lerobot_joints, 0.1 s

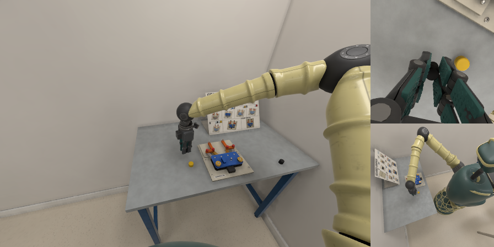R joints 123 23 58 115 113 63 142, 623 20 75, 0 1 -100, -91 -42 -1, 15. Torso joints 560. Base. Camera 139 3 577, 82 3 -57, 4 -100 0
{"j1.pos": 123.1, "j2.pos": 23.3, "j3.pos": 57.7, "j4.pos": 114.5, "j5.pos": 112.9, "j6.pos": 62.7, "j7.pos": 142.2, "grip.pos": 14, "t1.pos": 560.0, "forward.pos": 0.0, "left.pos": 0.0, "turn_left.pos": 0.0}

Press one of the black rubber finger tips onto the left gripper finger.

{"j1.pos": 124.2, "j2.pos": 27.1, "j3.pos": 55.9, "j4.pos": 112.7, "j5.pos": 113.6, "j6.pos": 64.8, "j7.pos": 139.5, "grip.pos": 0, "t1.pos": 560.0, "forward.pos": 0.1, "left.pos": 0.0, "turn_left.pos": 0.0}
